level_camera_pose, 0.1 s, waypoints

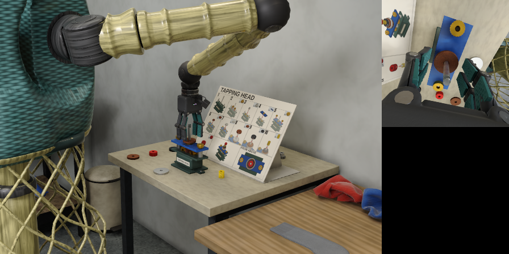R 0 571 1888, 0 100 0, -79 0 -61, 62. Base. Camera 708, 0 28 96, 100 -1 0
R500643722500600500421500439062 B500500500

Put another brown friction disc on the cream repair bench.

R500646722500600500421500439061
